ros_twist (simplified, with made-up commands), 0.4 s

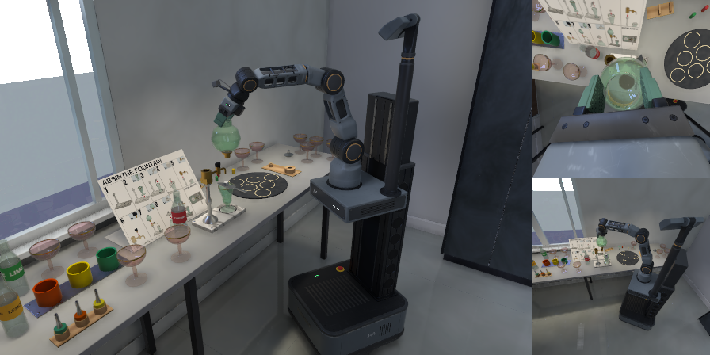R 583 -91 448, 42 -39 -82, -68 -73 0, 54. Base. Camera 974 1255 811, -36 -84 -40, -92 40 -2

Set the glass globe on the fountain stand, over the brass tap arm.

twist: {linear: {x: 0.131, y: 0.013, z: -0.063}, angular: {x: 0.00, y: -0.01, z: 0.16}}
gripper: {position: 0.045}
cmd_vel: {linear: {x: 0.000, y: 0.000}, angular: {z: 0.000}}
